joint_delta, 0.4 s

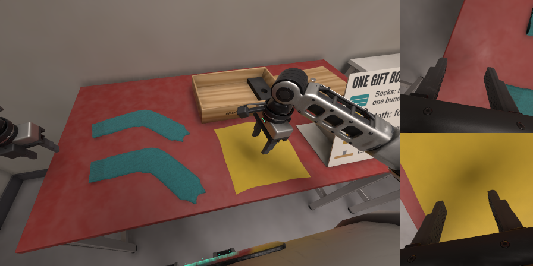R joints 27 52 -34 118 60 -103 -46, 364 -266 89, 0 0 -100, 100 1 0, 59. L joints 36 62 -41 92 63 -78 30, 474 401 80, 22 1 -98, 17 -99 3, 53. Torso joints 469. Base. Head -12 52. Camera 113 -15 515, 60 -13 -79, -21 -98 0

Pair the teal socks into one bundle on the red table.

R669360322378476511433493 L643293437300417423502490 B500500500
